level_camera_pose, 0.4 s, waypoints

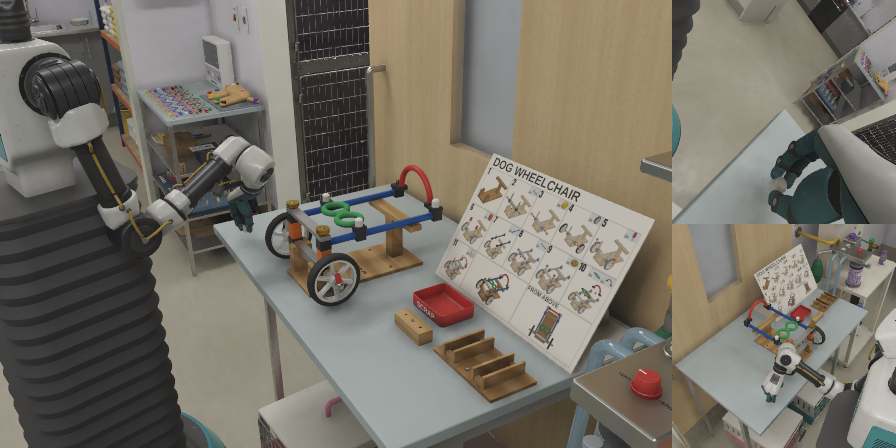R -267 691 1506, 10 99 8, -61 0 79, 9, tips 15 35 124, 24 59 125, 6 58 125, -10 42 57, -21 41 51. Base. Camera 734, -2 42 91, 100 5 0
R433673627510599508439500579009t500500500i500500500m500500500r500500500l500500500 B500500500

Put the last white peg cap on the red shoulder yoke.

R440652626516598512447499585000t500509497i499494498m500496498r499501500
